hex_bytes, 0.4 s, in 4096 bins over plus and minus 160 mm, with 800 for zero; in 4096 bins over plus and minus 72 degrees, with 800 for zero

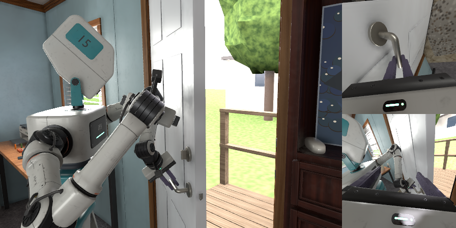R -63 110 800, -4 16 99, 92 40 -3, 128. L -2 468 1063, 40 77 49, -81 55 -21, 18. Camera 1410, 0 15 99, 100 3 0

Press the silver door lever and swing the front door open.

800800800800800800000800800800800800800ACD
